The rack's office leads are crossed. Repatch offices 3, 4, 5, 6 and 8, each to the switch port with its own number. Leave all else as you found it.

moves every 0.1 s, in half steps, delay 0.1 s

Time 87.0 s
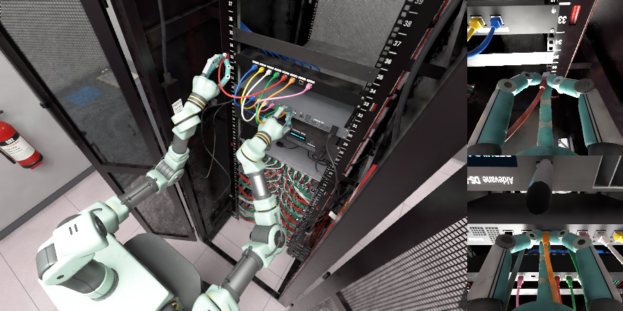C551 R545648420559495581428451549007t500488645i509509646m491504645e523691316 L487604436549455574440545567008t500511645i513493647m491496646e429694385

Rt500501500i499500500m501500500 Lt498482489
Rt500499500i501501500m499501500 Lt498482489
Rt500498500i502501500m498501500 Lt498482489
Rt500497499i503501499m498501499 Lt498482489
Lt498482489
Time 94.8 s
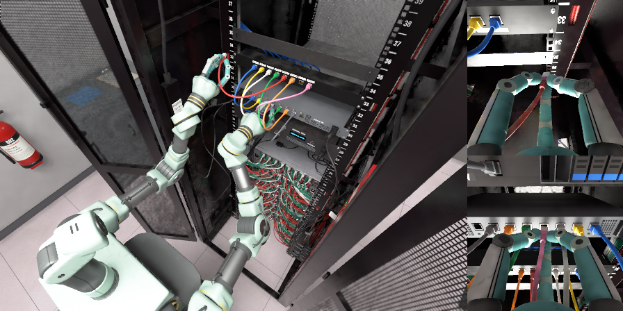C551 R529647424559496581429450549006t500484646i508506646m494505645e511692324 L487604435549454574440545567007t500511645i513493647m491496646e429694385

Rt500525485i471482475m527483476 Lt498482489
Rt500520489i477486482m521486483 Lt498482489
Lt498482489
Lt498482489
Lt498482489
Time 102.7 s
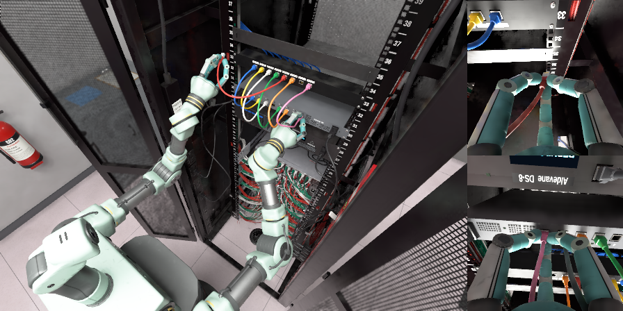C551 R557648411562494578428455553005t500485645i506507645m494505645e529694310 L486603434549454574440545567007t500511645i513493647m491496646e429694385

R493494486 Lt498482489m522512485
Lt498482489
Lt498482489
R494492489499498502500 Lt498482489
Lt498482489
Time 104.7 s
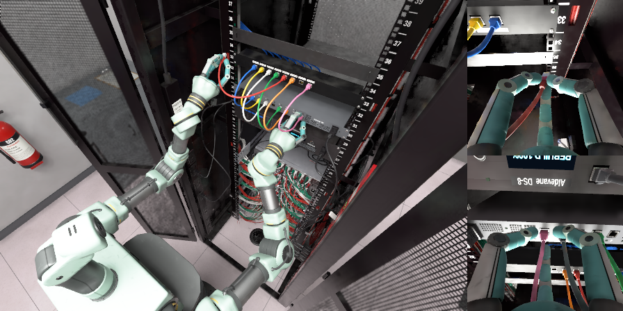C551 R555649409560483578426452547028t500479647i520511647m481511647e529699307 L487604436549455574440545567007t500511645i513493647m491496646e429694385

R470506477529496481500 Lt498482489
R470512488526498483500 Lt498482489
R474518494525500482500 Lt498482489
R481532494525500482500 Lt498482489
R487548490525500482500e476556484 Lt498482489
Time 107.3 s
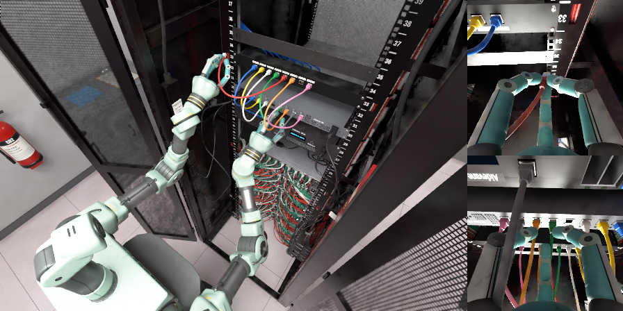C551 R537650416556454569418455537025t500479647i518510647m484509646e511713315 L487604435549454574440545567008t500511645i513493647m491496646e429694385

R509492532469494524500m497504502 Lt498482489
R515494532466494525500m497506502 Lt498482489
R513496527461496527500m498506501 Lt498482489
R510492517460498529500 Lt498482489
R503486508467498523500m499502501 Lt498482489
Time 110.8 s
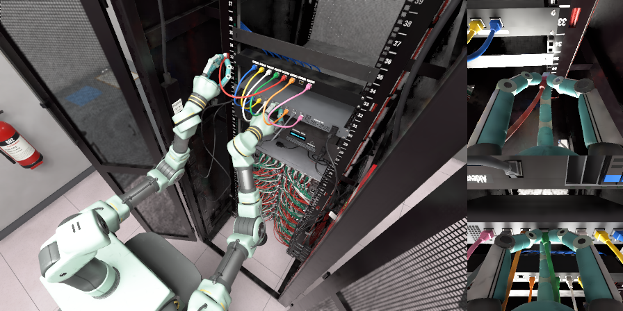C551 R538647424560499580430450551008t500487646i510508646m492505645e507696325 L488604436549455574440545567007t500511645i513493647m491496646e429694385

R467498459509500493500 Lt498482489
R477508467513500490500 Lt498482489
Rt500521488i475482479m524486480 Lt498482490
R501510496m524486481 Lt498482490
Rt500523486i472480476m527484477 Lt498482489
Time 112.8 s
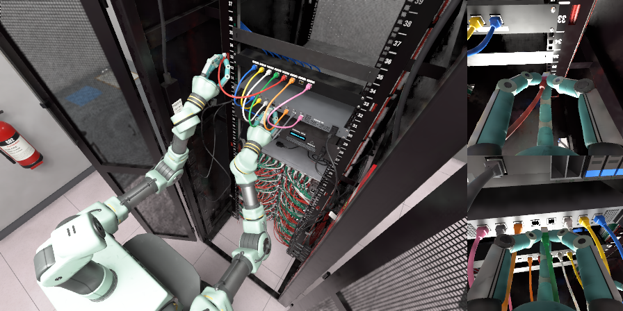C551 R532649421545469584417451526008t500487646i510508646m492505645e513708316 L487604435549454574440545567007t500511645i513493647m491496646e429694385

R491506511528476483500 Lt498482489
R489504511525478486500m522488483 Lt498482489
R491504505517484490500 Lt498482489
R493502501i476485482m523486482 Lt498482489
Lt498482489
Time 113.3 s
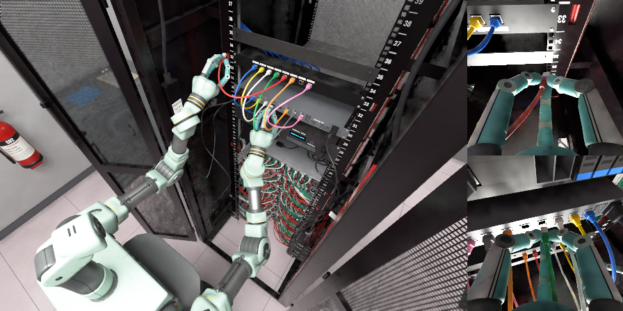C551 R531650423529451582410456506008t500487646i510508646m492505645e513713314 L487604435549454574440545567007t500511645i513493647m491496646e429694385

Lt498482489
Lt498482489
Lt498482489
Lt498482489
Lt498482489
Lt498482489
R499494493 Lt498482489
Lt498482489
Lt498482489
Lt498482489
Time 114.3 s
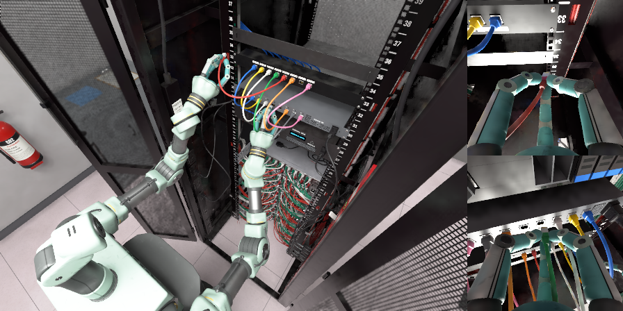C551 R531650423528450582410457505008t500487646i510508646m492505646e512714314 L487604435549454574440545567007t500511645i513493647m491496646e429694385

Lt498482490
Lt498482490
Lt498482489
R499496497499502497500 Lt498482489
R503494503497506492500 Lt498482489
R505494509496508490500 Lt498482489
R507494509496506490500 Lt498482489
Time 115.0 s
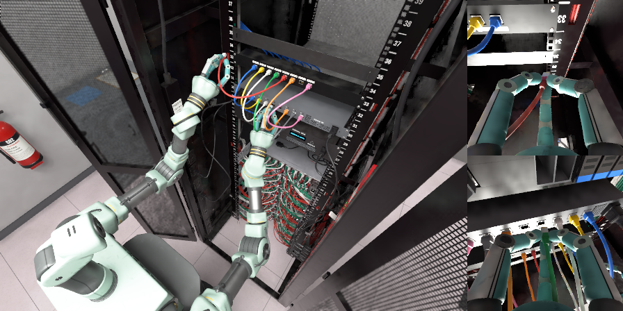C551 R531650424528451582409459507008t500487646i510508646m492505646e513714314 L487604435549454574440545567007t500511645i513493647m491496646e429694385

R506496507 Lt498482489
R504496501499502497500 Lt498482489
R503498499 Lt498482489
R502500494 Lt498482489
R503504493 Lt498482489
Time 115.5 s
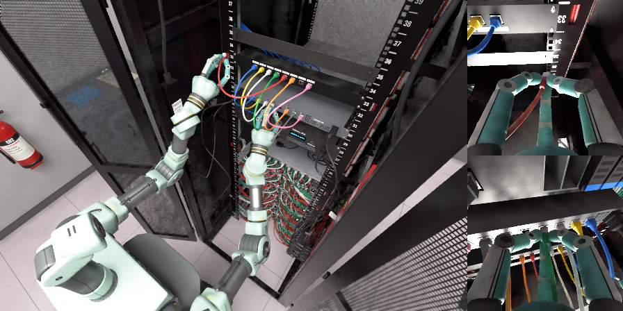C551 R532650426528451582408462509008t500487646i510508646m492505646e513712315 L487604435549454574440545567007t500511645i513493647m491496646e429694385

R504506491 Lt498482489
R504502491497502501500 Lt498482489
R502496494489510506500 Lt498482489
R501492498478516511500 Lt498482489
R500490500475518514500 Lt498482489
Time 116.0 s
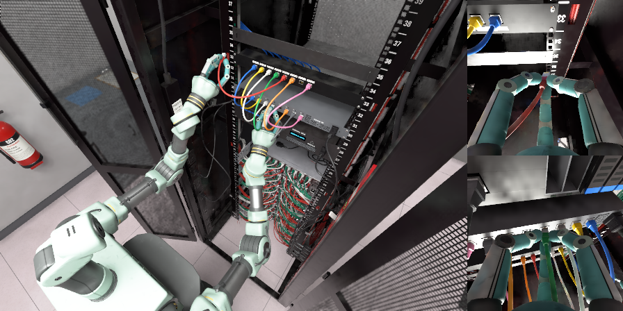C551 R533651425531454583409461512008t500487646i510508646m492505646e513712314 L487604435549454574440545567007t500511645i513493647m491496646e429694385

R499490502475516514500 Lt498482490
R499490502478514513500 Lt498482490
R499490502478514511500 Lt498482489
R500490504480514511500 Lt498482489
R500488504480516513500 Lt498482489
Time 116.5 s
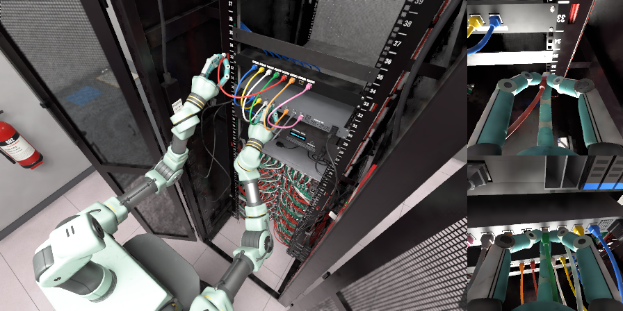C551 R532649426542469585414457527008t500487646i510508646m492505646e515705316 L487604435549454574440545567008t500511645i513493647m491496646e429694385

R500488506480516513500 Lt498482489
R500490506482514512500e481462527 Lt498482489
R500492504 Lt498482489
Lt498482489
R504496501497502503500 Lt498482489
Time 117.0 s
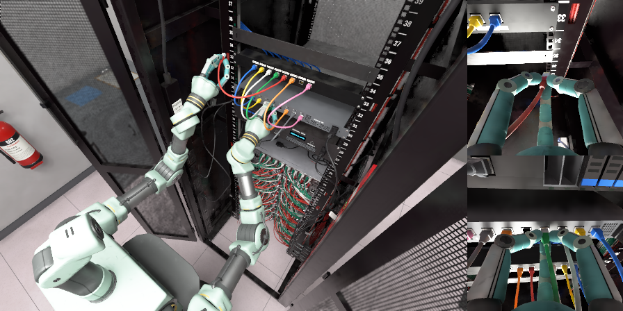C551 R532648427551482584420455539008t500487645i510508646m492505646e512700321 L487604435549454574440545567007t500511645i513493647m491496646e429694385

Lt498482489
Lt498482489
Lt498482489
R505498504t500524485i471480475m528483475 Lt498482489
R510500508499502502500t500525484i470480473m530483473 Lt498482489
R516502515499502504500t500526484 Lt498482489
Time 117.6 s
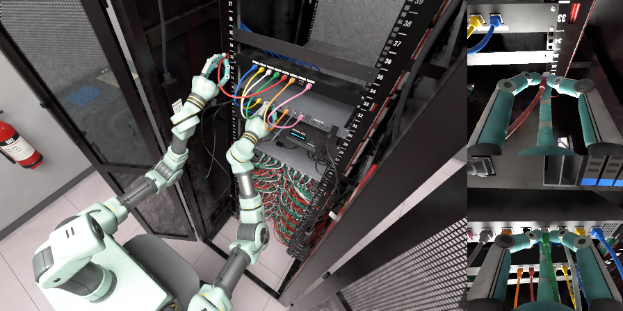C551 R532648427551483584420454540007t500487645i510508646m492505645e512699321 L487604435549454574440545567007t500511645i513493647m491496646e429694385

R520504519498502506500 Lt498482489
R522506520498504506500 Lt498482489
R527508524498504506500 Lt498482490
R529510529496506509500 Lt498482490
R527506528488510513500 Lt498482489
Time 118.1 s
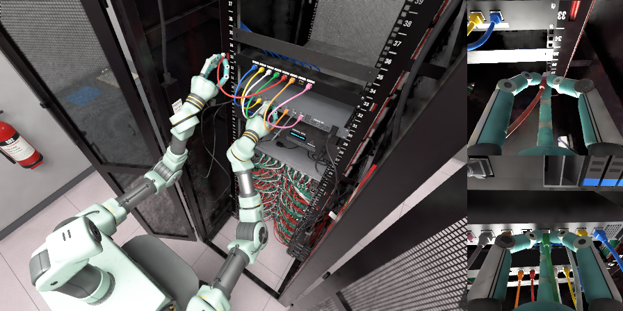C551 R533648428552484584421453540007t500488645i509509645m492505645e511698322 L486603434549454574441545567007t500511645i513493647m491496646e429694385

R520500525486512514500 Lt498482489
R511498515487512512500 Lt498482489
R504496506 Lt498482489
R496494499 Lt498482489
R490492492 Lt498482489
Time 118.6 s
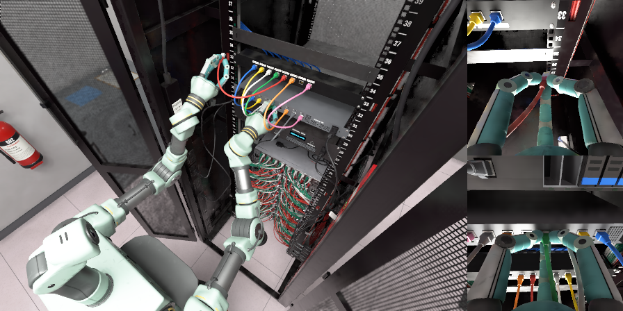C551 R533648428557492582426451546007t500488645i509509645m492505645e508694325 L486603434549454574440545567007t500511645i513493647m491496646e429694385

Lt498482489
R492492493 Lt498482489
R492492493 Lt498482489
Lt498482489
Lt498482489
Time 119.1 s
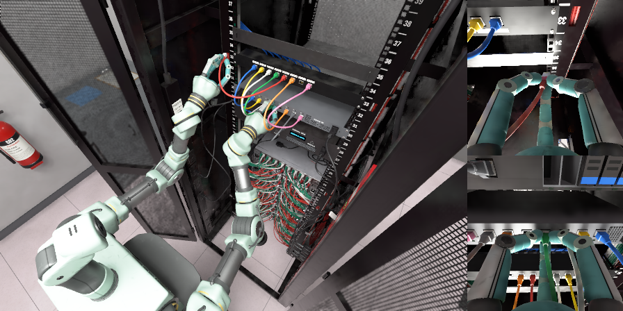C551 R533648428558493581427451547007t500488646i509508645m492505645e507695325 L487604436549455574440545567007t500511645i513493647m491496646e429694385

Lt498482489
Rt500516491i480487486m519489486 Lt498482489
Rt500503499i496498498m504498498 Lt498482489
Rt500499500i501500500m499500500 Lt498482489
Rt500498500i502501500m498501500 Lt498482489
Rt500498499 Lt498482489
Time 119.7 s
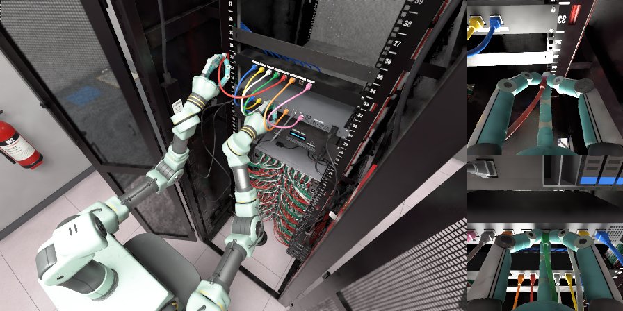C551 R533648428558493581427451548010t500486647i511509646m490506646e506696325 L487604435549454574440545567007t500511645i513493647m491496646e429694385

Ri501501499 Lt498482489
Lt498482489
Lt498482489
R493492495499500504500t500499500i502502500m498501500 Lt498482489
R495494491493502508500i502502500 Lt498482489
R493494491490502509500t500503501i503500501m502498501 Lt498482489
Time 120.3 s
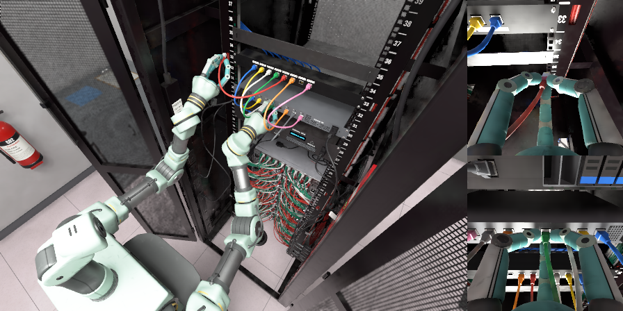C551 R533648428558493581427451548014t500484646i513510645m489507646e506695325 L487604435549454574440545567007t500511645i513493647m491496646e429694385

R493494491490502509500t500503501i503499501m502498501 Lt498482489
Rt500503501i503499501m503498501 Lt498482489
Rt500505500m500500499 Lt498482490
Rt500505500m500500499 Lt498482490
Rt500503499i497498499m505497498 Lt498482489
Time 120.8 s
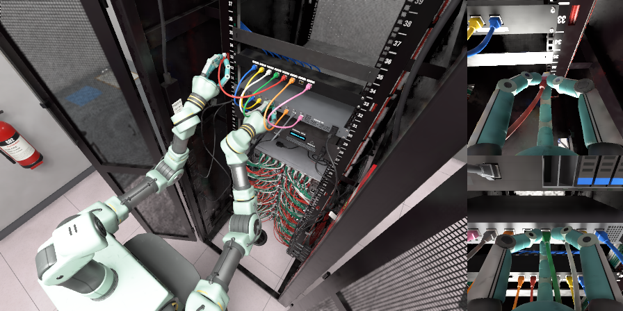C551 R532648427559499581430450551014t500487647i516510646m489506647e505694327 L487604436549455574440545567007t500511645i513493647m491496646e429694385

Rt500512493i484490491m519489489 Lt498482489
Rt500521486i472484481m530482477 Lt498482489
R495496496500500500500t500525482i469483475m534480470 Lt498482489
R496500499503500497500i469484476 Lt498482489
R499504502505502498500t500523484m532482471 Lt498482489
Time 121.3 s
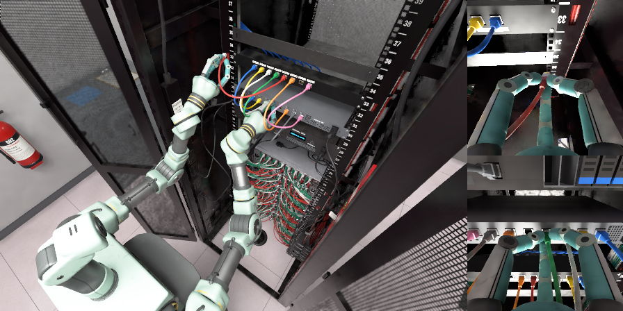C551 R533648427559499580430450551007t500491645i514507645m492504646e505694327 L487604436549455574440545567007t500511645i513493647m491496646e429694385

R506506507 Lt498482489
R511508511 Lt498482489
R515510517 Lt498482489
R520512521 Lt498482489
R526516526 Lt498482489
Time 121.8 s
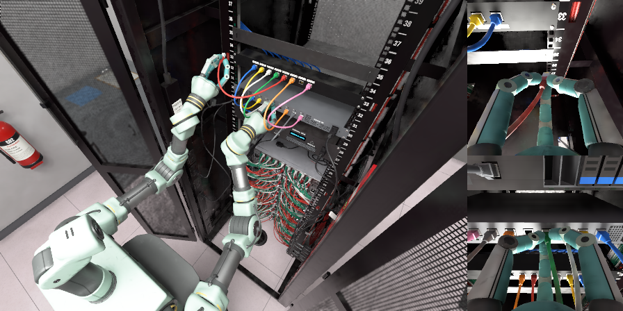C551 R533648427560495580429450550007t500491645i514507645m492504646e505695326 L486603434549454574440545567007t500511645i513493647m491496646e429694385

R527516528 Lt498482489
R527516528 Lt498483489
R523514522 Lt498483489
R515510517 Lt498483490
R507504509 Lt498483490
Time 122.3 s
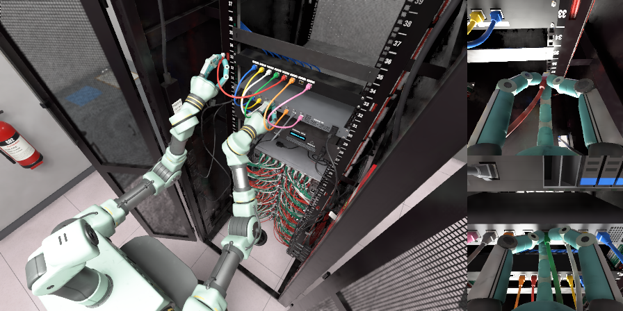C551 R533648428559494581428450549007t500491645i514506644m492503645e506694326 L486603434549454574441545567007t500511645i513493647m491496646e429694385

R497500501 Lt498483490
R493496497 Lt498483490
R493496497 Lt498483490
Lt498483490
R494496498 Lt498483490
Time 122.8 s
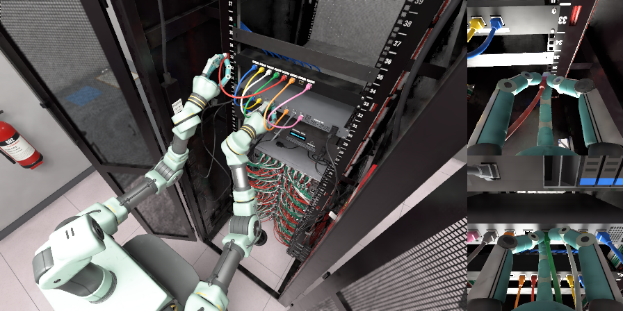C551 R533648428560496580429450550006t500491645i514506644m492503645e505695326 L488604436549455574440545567007t500511645i513493647m491496646e429694385

Lt498483490
Lt498483490
Lt498483490
R496496499500500500500 Lt498483490
R502498501 Lt498483490
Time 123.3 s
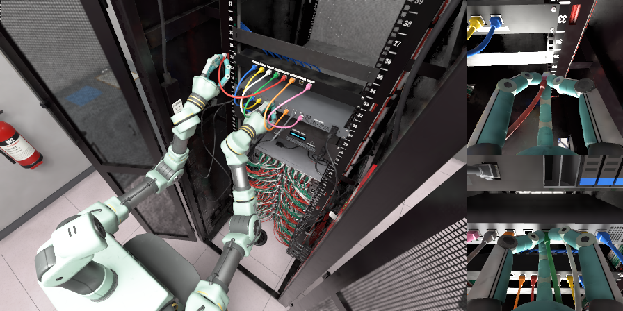C551 R533648428560496580429450550006t500491645i514506644m492503645e505695326 L487604435549454574440545567007t500511645i513493647m491496646e429694385

R504498501t500515491i480490488m521489485 Lt498483490
Rt500503499i496498499m504498498 Lt498483490
R504498501t500499500i501500500m499500500 Lt498483490
Rt500498500i502501500m498501500 Lt498483490
Rt500497499i502501499m498501499 Lt498483490
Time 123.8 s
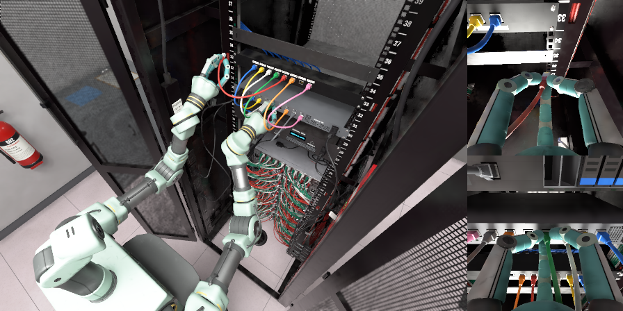C551 R533648428559495580429450550010t500489646i515507645m490504646e505695326 L487604435549454574440545567007t500511645i513493647m491496646e429694385

Ri502501500 Lt498483490
Ri501501500 Lt498483490
R503500499500502500500 Lt498483490
R500500494503502499500t500495501i503503501m494504501 Lt498483490m522512484
R493500484512502492500t500494501 Lt498483490
R484500474520500487500t500495501i502502501m495504501 Lt498483490
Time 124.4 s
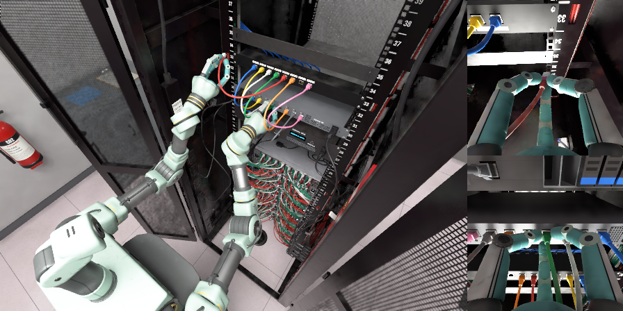C551 R533648428559494580429450549016t500485645i518509645m487506645e505695326 L487604435549454574440545567007t500511645i513493647m491496646e429694385

R477500467527500481500t500497501i499500501m497503501 Lt498483490
R472500463530500478500e516552472 Lt498483490
R478502463529500477500e518548471 Lt498483490
R489508468526500478500 Lt498483490
R500516472525500482500 Lt498483490
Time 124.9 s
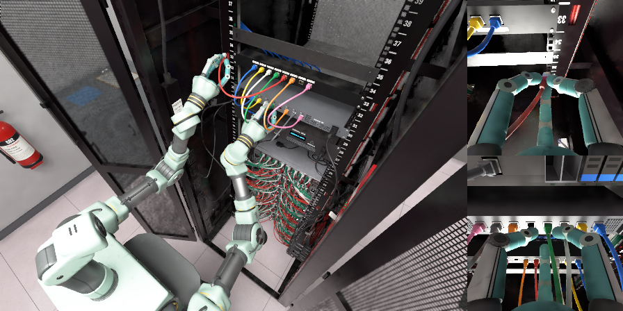C551 R530648423558474577423451541025t500480646i518510646m482510646e508705321 L487604435549454574440545567007t500511645i513493647m491496645e429694385

R503526477524500484500 Lt498483490
R499538482525500482500 Lt498483491
R493552486525500482500 Lt498483491
R488560487523500481500t500499500 Lt498483490
R487554490519500484500 Lt498482490
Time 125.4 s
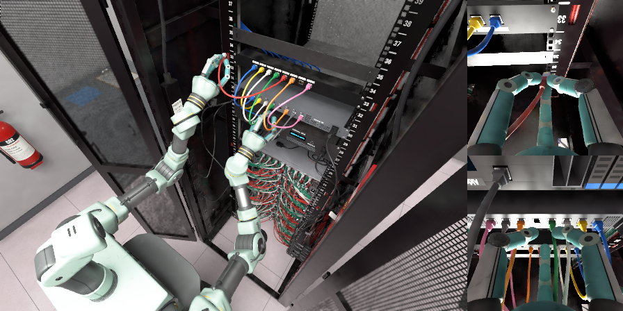C551 R530654419554455572417455534025t500480646i518510646m482510647e509714316 L487604436549455574440545567008t500511645i513493647m491496645e429694385

R490538492 Lt498482490
Lt498482490
R498504495503500497500 Lt498483490
Lt498483490
Lt498482490
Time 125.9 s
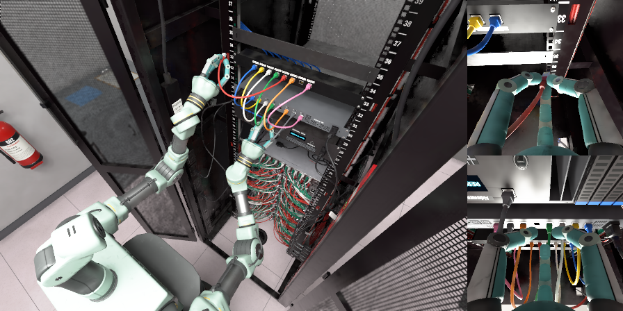C551 R528661418550446567414458530026t500479646i518510646m482510647e507720313 L487604435549454574440545567008t500511645i513493647m491496645e429694385

Lt498482490
Lt498482490
R496502483 L495508491499500502500t498482490
R486520454499498502500 L489532478494500504500t498482490
R479540418499496502500e516562438 L482562465491500507500t498482490
R475552391497494503500 L475588449486502507500t498482490
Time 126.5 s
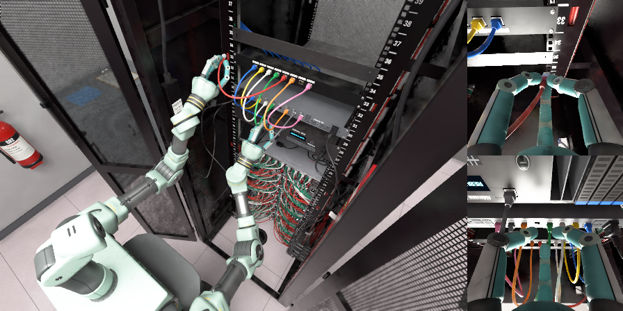C551 R528662416550445567414458530026t500479646i518510646m482510647e508721312 L486605435549455575440545566008t500511645i513493647m491496645e429695385

R476554376497492501500t500493500i506504500m494504500 L475604445485502509500t498482490
R485546376t500488500i510507500m490506500 L480612449488500508500t498483490
R497538378500494500500 L489612459491500507500t498483490
R510530379e536546394 L502610468t498483490
R521526379502496501500e543536388 L516608476497500501500t498483490
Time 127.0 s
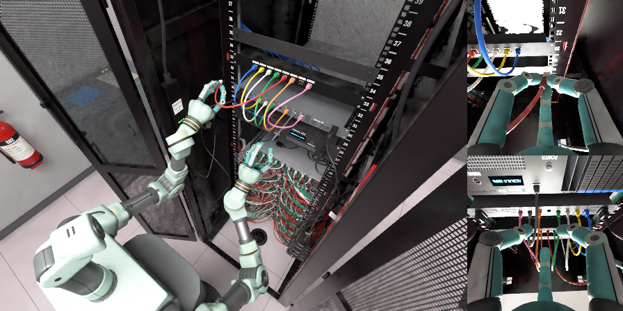C551 R524672394548447570413458527045t500469646i526515646m474515647e512737293 L483625426552464578438547563007t500511645i513493647m491496645e428712378

R528522376 L529608475501500498500t498483490
R533520375503496499500 L540604471503500497500t498483490
R537518377 L548600467506500496500t498483490
R537516381501496498500 L555590466t498484491i472515479m521512486
R537512388e536498379 L559576466506500496500t498489494i477512484m515508491
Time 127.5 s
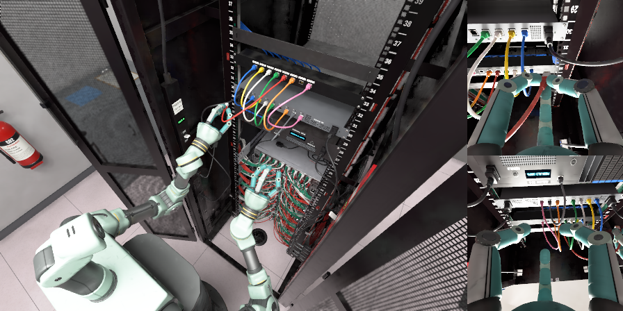C551 R530678371546447571413457524050t500467646i528517646m472516647e520743270 L488647421551464578438547562007t500511645i513492647m491496646e424728368

R534512399e532492388 L563560467506502496500t498489494
R530510411500498500500 L568544469506502496500t498489494
R522508429 L576532472508504497500t498489494m517509489
R512504455 L587524477509504495500t498489494i478514484m517508489
L595520482509506495500t498489494e546484471
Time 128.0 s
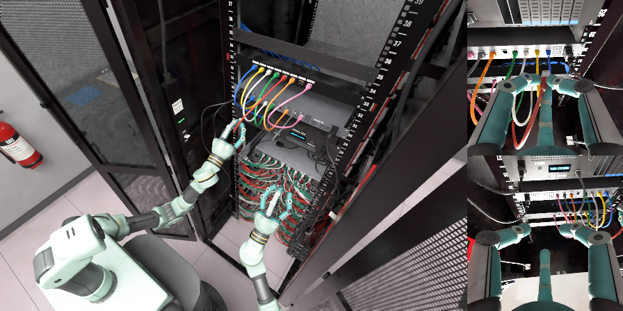C551 R537681351544447572412458523050t500467646i528517646m472516647e526742247 L502659415551460576439546564008t500511645i511491647m490496647e427735358

R499498493 L603516485509506493500t498489494e551474475
L601512491509508495500t498489494e551466480
L592508496506506496500t498487493i477516482m520508487e552460484
L580502500506504502500t500484491i477516483m524511483
L566490503507498516500t500482489i474517481m526512480
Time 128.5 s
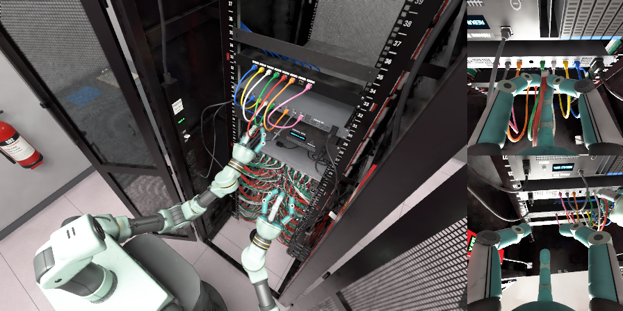C551 R538681349544447572412458523050t500467646i528517646m472516647e527742244 L522663413552454572443545569008t500511645i511491646m489497647e437731352

L553476508510492530500t500486493i479514486m521509486
L540460512510488539500t500488494i481513488m519508488
L530448516510488539500
L522436520507498526500
L513436522505512515500
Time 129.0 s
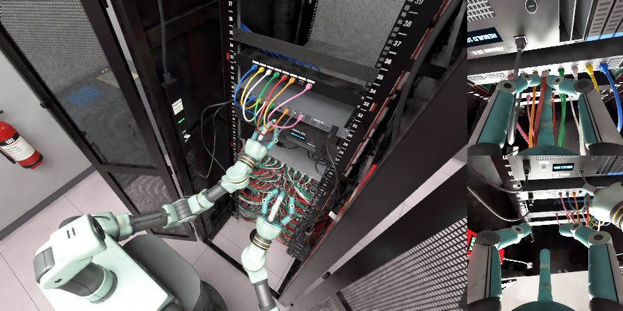C551 R538681348544447572412458523050t500467646i528517646m472516647e526742244 L533658415556459572434530568008t500511645i511491647m489497646e443721356

L502450522502528505500
L494468521501540503500
L487480521500548500500
L486488518500546500500
L487492510500532500500t500486492i478515485m522510485
